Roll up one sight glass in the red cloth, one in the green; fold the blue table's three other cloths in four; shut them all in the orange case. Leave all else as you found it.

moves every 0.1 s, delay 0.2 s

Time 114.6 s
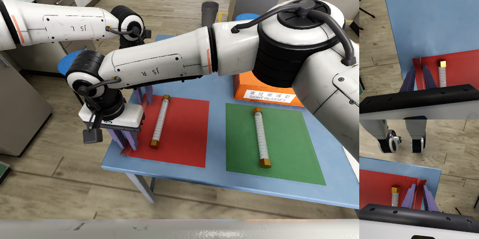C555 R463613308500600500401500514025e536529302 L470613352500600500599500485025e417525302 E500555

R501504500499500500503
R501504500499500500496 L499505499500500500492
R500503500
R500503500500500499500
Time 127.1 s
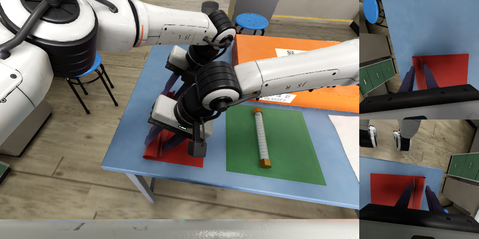C555 R484605304454588506412453513043e589532300 L490606348454588506588547487029e463525302 E500555

hold
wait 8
R502500500 L501500500
R503499500 L503499500500500500503
R506498499 L506498499
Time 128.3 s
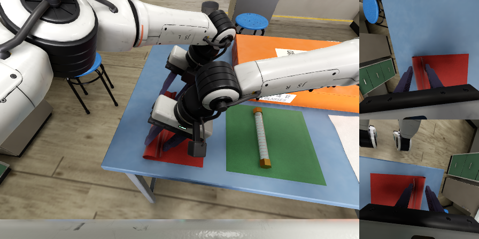C555 R484605304454588506412453513043e589532300 L490606348454588506588547487044e463525302 E500555

R508497498500500500504 L508496499500501500510
R508494499500500498500 L507493499500502498500
R508491499500500497507 L505488500499504495507
R505489499499500495500 L500484502497506492500
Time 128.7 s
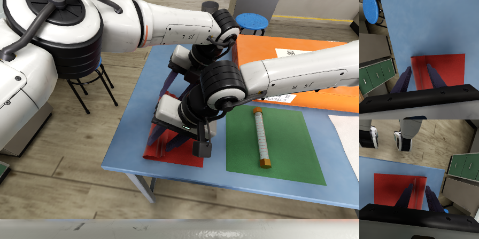C555 R487604304454589506412454513043e592531299 L493604348454589506588546486054e465524301 E500555

R503487501499500493500 L496480503495508490507
R501487503499500492500 L491480503495509488500
R501489504499500492500e484482504 L487481503495510487508
R500492505499500493500 L481485504496511487500
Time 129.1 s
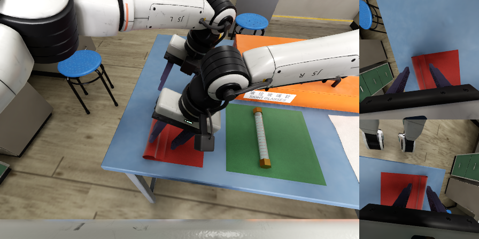C555 R488600304460592506409460513050e590527300 L493598348464593506590537477068e457519303 E500555

R499495507499500493503 L477490504497512488507
R498498509499500494500 L474493503498513488500
R498499510499500494504 L472495503498513488507
R498499510499500494500 L470495503497512488500
